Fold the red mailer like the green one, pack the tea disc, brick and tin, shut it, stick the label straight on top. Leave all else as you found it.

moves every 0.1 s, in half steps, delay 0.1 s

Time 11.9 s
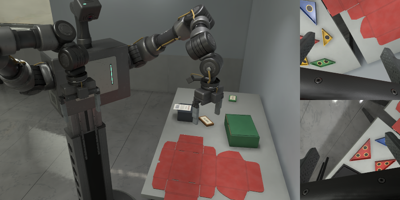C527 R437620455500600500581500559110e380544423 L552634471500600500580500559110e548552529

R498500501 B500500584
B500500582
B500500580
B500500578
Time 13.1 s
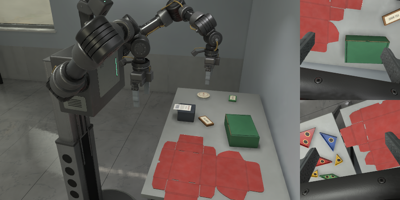C527 R488620484500600500531500595110e462544426 L572633564500600500531500595110e534552611

B500500529
R498500496 B500500522
B500500515
R498500496 L500500496 B500500509
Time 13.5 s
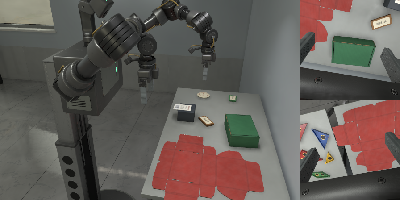C527 R493620490500600500524500597110e473544431 L570634577500600500523500597110e528552621

hold
hold
hold
hold
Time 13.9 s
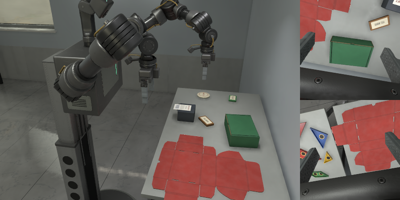C527 R494620491500600500522500597110e474544431 L570634578500600500522500598110e527552623

hold
R485532519528504523460e505552454 L493542465498518496480
R472564536557508547460e514618408 L485584431497538490500
R467584540574514562460e515668388 L482614403496548488500
R472580538576520566460e504682398 L484614395495548487500
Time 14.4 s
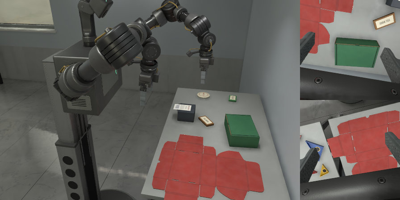C527 R490625495487598516526487596106e476554424 L568641573502600499533500594108e530555620

R472576538573526568460 L483614400492544489500
R471568543568530568460 L479610407489542488500
R471562547565534570473 L477610410487540489500
R476560545561536572500 L478612408487538489500e524576439
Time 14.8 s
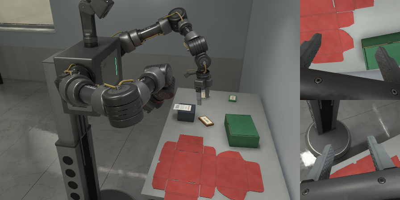C527 R486640502456565562551462577049e475588407 L565663553509599493560500580090e536568611

R482562535558540573500 L479614402487534489500e520580435
R487562527556542574500 L483612400486532487500e514584433
R491560525552544576500 L481612401486528487500
R493560529549544578500 L478612405486524487500e505610443
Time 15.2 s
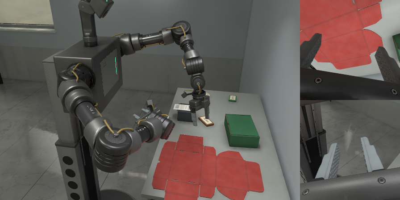C527 R482651509456514589584470546036e464621401 L561685535513598482577501564090e540583598

R494560531545544580500 L478612408487520489500e499618439
R496564527544544581500 L480604413488516491500
R500566521543546584500 L488570440492510493500
R502570517542546582500 L496530472
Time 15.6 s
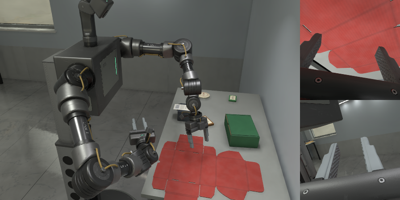C527 R481665515494466594598516513036e440655407 L556708515517594471586501551090e539607584

R501572518539548581500
R501576520536548583500
R502580517535550586500
R503582514534550584500e376568590 L501500502
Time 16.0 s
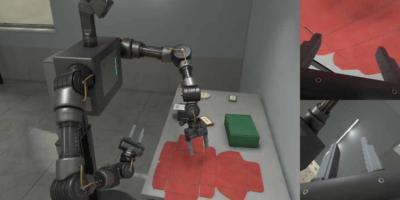C527 R481678518543454577577564495036e416673420 L556710513518594470586500550090e539608584

R499588512533554582500e380558601
R499590512530554581500e386548609
R495594512528556582500e389540619
R492590511524554578500e403532620
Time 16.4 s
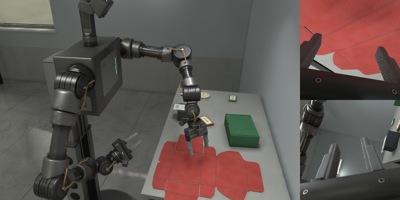C527 R481693520581471551537593493036e400681434 L556710513518594470586500550090e539608584

R490562507516538555500
R495530503
hold
hold
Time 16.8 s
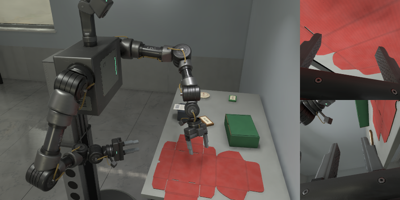C527 R480705522596500527500600500036e386685450 L556710514518594470586500551090e539608584

hold
hold
hold
R502498504 L499500503
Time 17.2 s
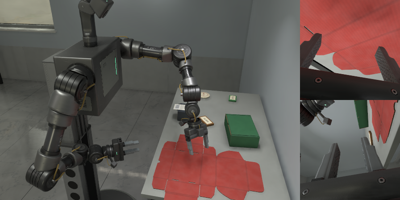C527 R480706521596500527500600500036e386685450 L556710513518594470586500551090e539608584

hold
R501498502
hold
hold
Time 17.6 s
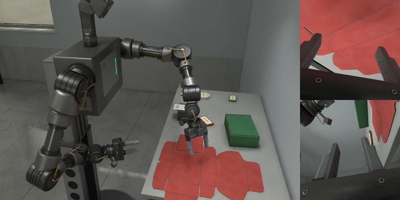C527 R480705522596500527500600500036e386685450 L556710514518594470586500551090e539608584

hold
R501536502 L501530502
R499574503 L502560504e495562503
R500598504 L500582504
R500598504 L505578504
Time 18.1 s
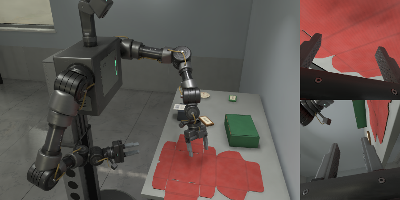C527 R480712522596500527500600500036e387686452 L556715514517594470586500550090e539613584

R500598504 L501562502
R497592504 L501542502
R499560503 L500528500
L498528501
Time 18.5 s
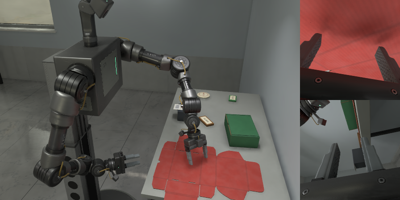C527 R480730523596500527500600500036e389690461 L557727514517594470586500550090e537624583

L500528500e491532500
L500526500e491532505
L500518500
L496512502
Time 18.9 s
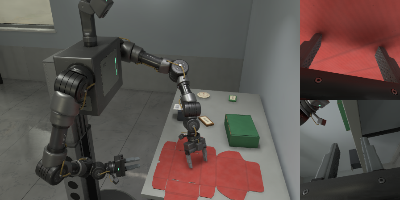C527 R480733523596500527500600500036e390690463 L557732514518594470586500551090e535629584

L483512511
R502500499 L466512521
L451514531
L446514534
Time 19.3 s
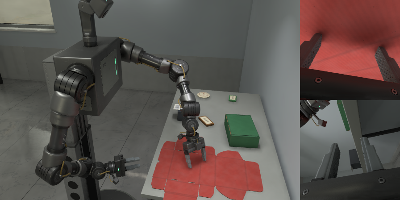C527 R480734523596500527500600500036e390690463 L555732515518593469586500551089e536629586

L445514537
L447514533e503502519
L446514534
L446514534
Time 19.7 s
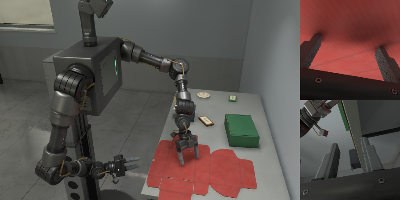C527 R480733523596500527500600500036e390690463 L546732521519593469586500551089e537630592

L446514536
L448514535
L464514526
L481514515
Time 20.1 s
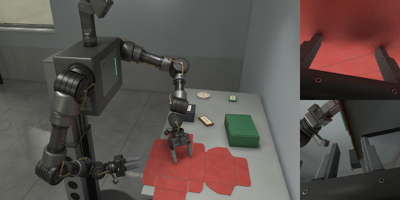C527 R480733523596500527500600500036e390690463 L537732526519593469586500551090e538630597

hold
hold
hold
hold
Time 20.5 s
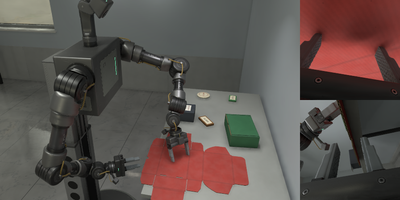C527 R480733523596500527500600500036e390690463 L535732527518593469586500551090e538630598

R502502499
hold
hold
R502500499
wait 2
R500498496500496500500 L482512512
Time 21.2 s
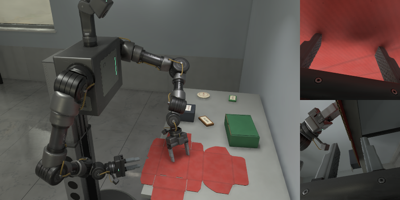C527 R480734523596500527500600500036e390690463 L535732527518593469586500551090e538630598

R499498494500494500500 L472512520e499504503
R499498494 L474512519
hold
R500500500
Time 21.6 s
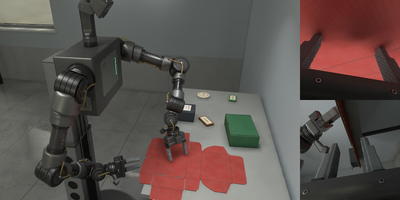C527 R480733522596500529500600500036e390690461 L532732529518593469586500551090e538630599

hold
hold
L500486516501500506490
L504464529498496513500
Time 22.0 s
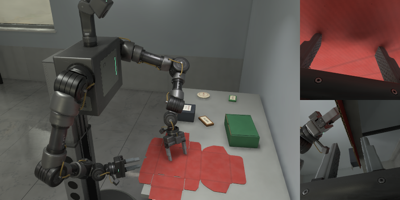C527 R480733522596500529500600500036e390690460 L531732530517594470586501551088e538630600

L518450542484488534500
L524456553473480555500
L533464557466474568500e491494635
L534470554464472572500e480510615
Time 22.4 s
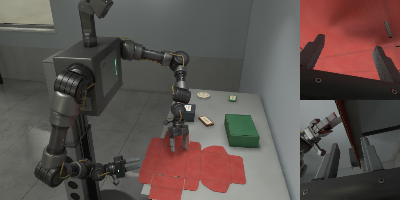C527 R480733522596500529500600500036e390690460 L535724538497592460578527557080e540626614

L536470554464472572500e476520595
R504502500 L533470553463474570500e474534573
R527500508 L536466554463474570500e472538554
R552500517 L537468555464472572500
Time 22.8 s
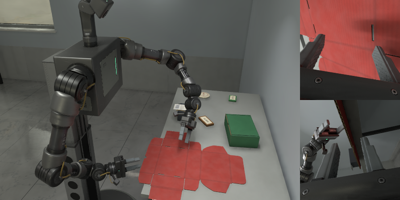C527 R481733522596500529500600500036e391690461 L542718549465567434538574555080e534631636

R568500520 L544468560464472572500
R564500518 L549472569466474568500
R541500512 L549484578475482547500
R516502505500500500464 L543496579486490528500
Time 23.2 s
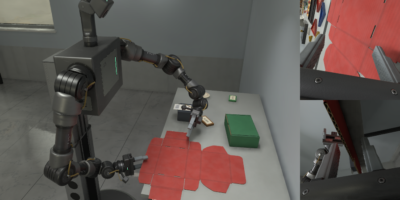C527 R492733526596500529500600500036e398692464 L551713561456536418497591541080e530639638

R502500499 L527502554
hold
hold
hold
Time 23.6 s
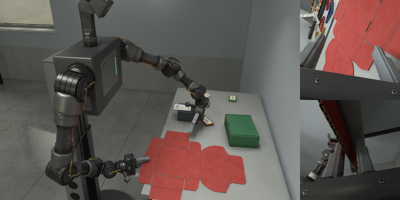C527 R493733526596500529500600500012e399693465 L555713570456529415488592537080e530642636

hold
R498496501 L500500500
R488476502501500506500
R476452506504498512500
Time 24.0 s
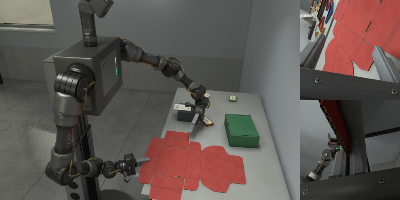C527 R493733526596500529500600500003e399693464 L555713570456529415488592538080e530642636

R470438507503498514500
R470434507503500514500e473484462
R470432507503500514500
R472432506505500513500
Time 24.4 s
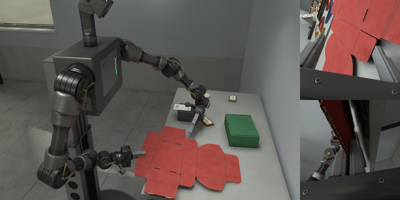C527 R488721527595510529489599502003e394690458 L555713570456529415489592538080e530642635

R472434506505500513500
R475438504504500512500 L498500496
R482458505502500508500 L489506479
R492480502 L478514459
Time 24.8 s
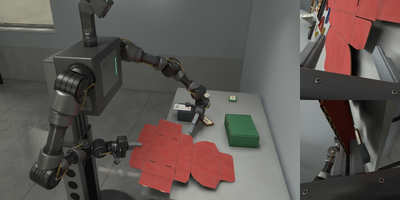C527 R482709528594518530480598504003e388687454 L555713569456529415489592538080e530642636

L473520446
L472520444
L472520444
L473516449500500500460
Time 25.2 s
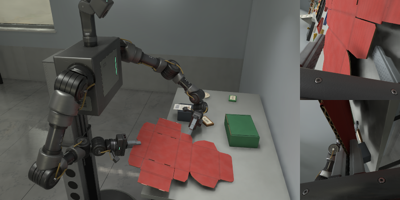C527 R482708528594518530479598505003e387687454 L550716559456529415488592538080e529645634

L482510467500500500460
L492504486500500500460
hold
L500500500500500500460
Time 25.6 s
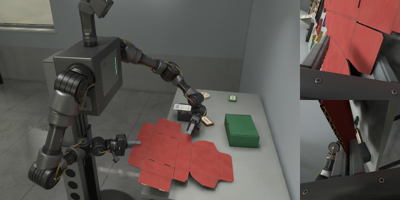C527 R482708528594518530480598505003e387687454 L547718554456529415488592538057e528648631

R500500500 L500500500500500500460
L500500500500500500464
R500500500500498500500
hold
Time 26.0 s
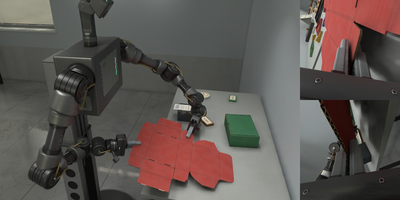C527 R482708528594518529480598505003e387687454 L547718554456529415488592538003e528648631

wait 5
R498500501 L499500498
hold
hold
R503506501501498502500 L501496497489510479500
R507512501501498506500 L504494498477520458500
R511516499502496508500 L503492501471530445500
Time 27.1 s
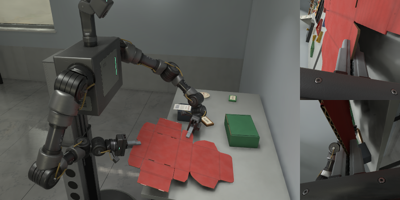C527 R482708528594518529479598505003e387687455 L547718553456529415492593536002e528648631

R511514499502496508500 L499494503474536444500
R510514497502496508500 L498496501478536442500
R510514497500498509500 L496498502478536439500
R510512497500496509500 L497500504480534438500
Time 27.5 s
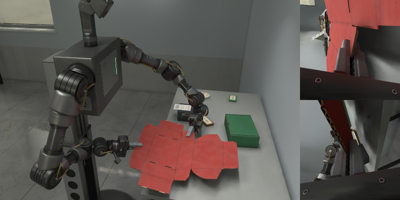C527 R484711528593523529474596507003e388687455 L548717553453530417531594517003e530645630

R510512497501496511500 L497500504482534437500
R508514498499496512500 L497504504485532438500
R508516498499498512500 L496504502487530434500
R508516498499496514500 L494506501489526433500e519442510
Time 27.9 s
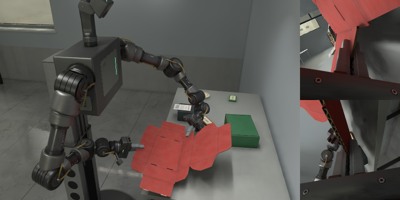C527 R486714527591528530468594509003e391688454 L548717554452540422570571493003e533638631

R508516498497496515500 L493506504491524432500
R509516500497496515500 L493506504494522433500e509454525
R511518499497498515500 L492508502494520433500e499472537
R510518497496498514500 L492508502495518432500e496480539
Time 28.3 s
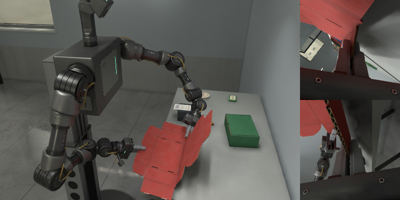C527 R488716527589533532462592511003e393688453 L547718554461552424590538480002e535631634

R512518496495498512500 L492510502495516432500e491486539
R516518496494498510500 L496508500495514432500e484496543
R516520496494500510500 L496508500494512433500e482502539
R517518498495500507500 L496510500494510433500
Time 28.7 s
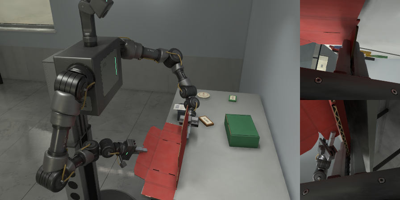C527 R489719527586538533456589512004e395689451 L546720554480560423595494471002e532630643

R517518498495500507500 L496512500493508431500e474524537
R519516497495498507500 L495516498494506430500e469536535
R520516499496498509500 L495516498495506437500
R521510500501498522500 L498514496499502464500
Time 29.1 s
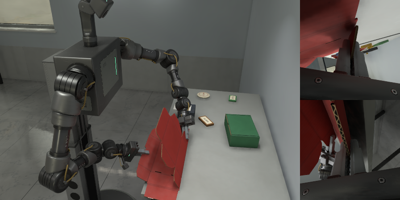C527 R492722526585541533453587512004e398689451 L546722555504558419581451468002e527634651

R521504500505498538500 L501512493502498495500
R523498501508498553500 L504510491506492524500
R522494504508498557500e603494458 L506510490508490541500
R522494502508496553500e621484446 L504508491509490545500
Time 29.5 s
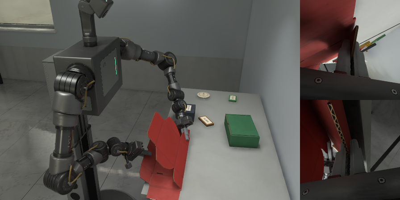C527 R495723525575557535436575516003e405689448 L547724555510556418575442470002e525638652

R517494502505496543500e624474440 L501508490510494540500
R514496501505496534500e625468446 L499506489509496534500
R514498504503496530500e630468462 L499502489510496531500
R515498503504496532500e640464477 L500504491509496534500
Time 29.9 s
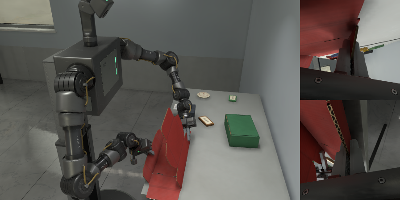C527 R498722524555574539417552520003e426685438 L549724554500559420589463473002e527636649

R517500502506496536500e646460492 L500504491512496539500
R518502499506496540500e637458501 L501504490512498543500
R520502499507494546500e625456508 L503504489514498551500
R522502499508494553500e613452512 L507506487516496559500
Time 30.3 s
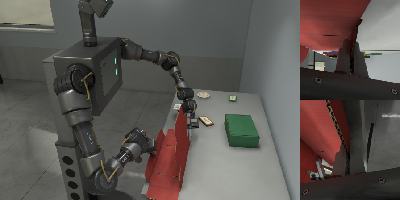C527 R500722524538582543408531522003e450678435 L550725554489562422596486475002e529636645

R522502499508496553500e598450509 L507504487516496555528
R514502501505496534500e562466505 L501502490511498537500
R505500502e528484501
Re501498497
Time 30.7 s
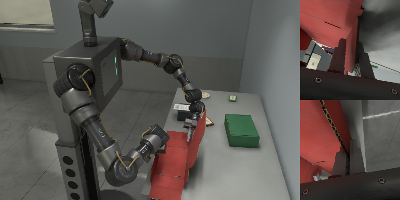C527 R504722523512587548402501522003e467669437 L552726553471561426596519478022e533637634

hold
hold
L505492509
L516472534
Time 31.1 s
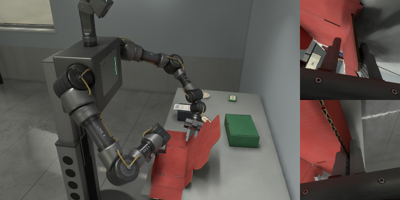C527 R504722523511587548402500521003e468669437 L551726553470561427595521478030e533636634

L525452559
L527442572
L529450566506496506500
L530472547516484521500
